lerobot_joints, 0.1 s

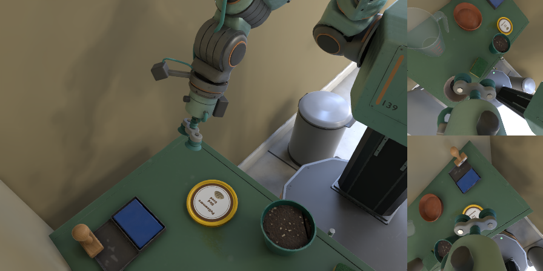R joints 159 -17 -27 118 -31 -17 -151, 537 -293 176, 45 -3 -89, -40 -90 -17, 40. L joints 147 38 50 103 42 -46 109, 525 176 232, 12 -47 -87, -87 -47 13, 40. Torso joints 519. Camera 770 14 639, -42 -48 -77, -71 70 -5
{"right_j1.pos": 159.2, "right_j2.pos": -17.3, "right_j3.pos": -27.2, "right_j4.pos": 118.5, "right_j5.pos": -31.1, "right_j6.pos": -17.4, "right_j7.pos": -151.4, "right_grip.pos": 100, "left_j1.pos": 146.7, "left_j2.pos": 38.5, "left_j3.pos": 49.6, "left_j4.pos": 103.2, "left_j5.pos": 42.4, "left_j6.pos": -45.7, "left_j7.pos": 109.5, "left_grip.pos": 100, "t1.pos": 518.7}

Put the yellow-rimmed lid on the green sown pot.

{"right_j1.pos": 157.0, "right_j2.pos": -15.9, "right_j3.pos": -16.2, "right_j4.pos": 117.5, "right_j5.pos": -20.0, "right_j6.pos": -17.7, "right_j7.pos": -149.0, "right_grip.pos": 100, "left_j1.pos": 146.6, "left_j2.pos": 38.4, "left_j3.pos": 49.6, "left_j4.pos": 103.1, "left_j5.pos": 42.4, "left_j6.pos": -45.7, "left_j7.pos": 109.5, "left_grip.pos": 100, "t1.pos": 518.9}
